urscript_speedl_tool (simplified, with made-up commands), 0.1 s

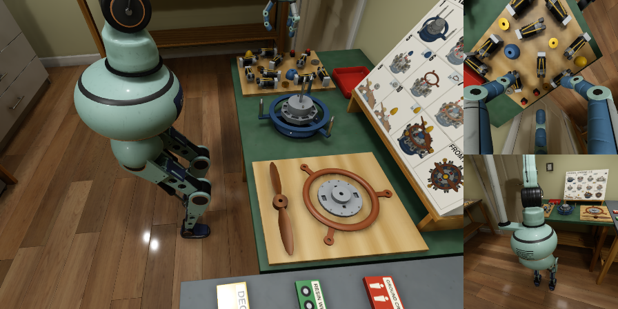R 162 390 940, -1 100 0, -41 0 91, 80, tips 0 -54 147, 39 22 147, -39 22 147. Base. Camera 1342, -3 74 67, 100 4 0

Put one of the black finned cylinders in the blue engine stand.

speedl(in_tool([-0.002, 0.009, 0.165, 0.00, 0.00, 0.00]), a=5)
rq_move(147)
set_thumb([0.000, 0.034, 0.000])
set_index([-0.039, -0.017, 0.000])
set_middle([0.039, -0.017, 0.000])
set_base([0.000, 0.000, 0.00])
